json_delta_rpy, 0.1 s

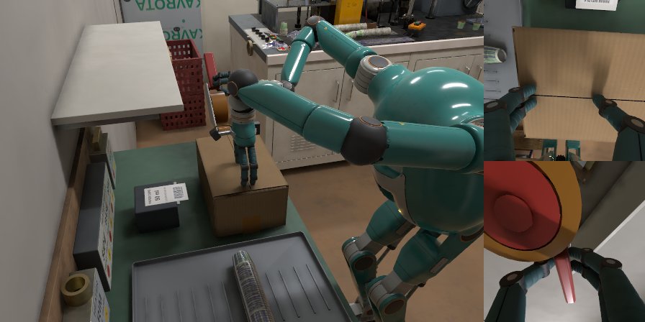R 566 -387 236, 98 -15 15, -3 60 80, 16, tips 0 -19 145, 12 13 146, -12 15 146. L 573 12 157, 0 1 -100, 1 -100 -1, 86, tips 0 52 145, 12 -51 147, -12 -51 147. Base. Camera 765 799 727, -19 -81 -56, -97 24 0

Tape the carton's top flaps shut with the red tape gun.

{"right": {"position": {"x": -1.0, "y": 7.2, "z": 11.4}, "rotation": {"roll": -4.1, "pitch": 0.3, "yaw": -0.2}, "grip": 0.01}, "left": {"grip": 0.66}}
